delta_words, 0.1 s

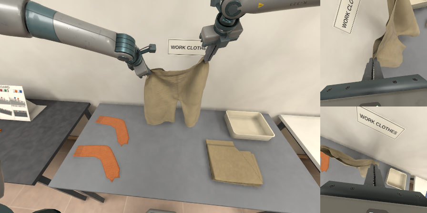R 220 252 572, 5 85 53, 98 -14 13, 3. L -62 345 608, 23 72 66, 38 55 -74, 4. Base. Head 6 45. Camera 1658, 0 71 71, 100 0 0

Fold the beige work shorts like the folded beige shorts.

R right 2 down 10 tipaway 1 ccw 9 tipright 6 open 2 L left 7 up 16 near 2 cw 1 tipleft 4 open 2 B500500500
